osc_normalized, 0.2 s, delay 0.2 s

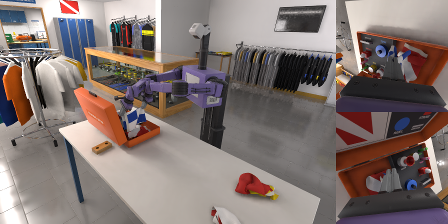R 653 -81 193, 37 -31 -87, 17 -90 40, 2. L 465 -153 195, 18 -39 -91, -26 87 -42, 2. Base. Camera 849 1185 776, -37 -83 -41, -92 40 2

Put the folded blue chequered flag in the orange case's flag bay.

[0.005, -0.008, -0.019, 0.000, 0.000, 0.000, 0.96, 0.006, -0.010, -0.016, 0.000, 0.000, 0.000, 0.91, 0.000, 0.000, 0.000]
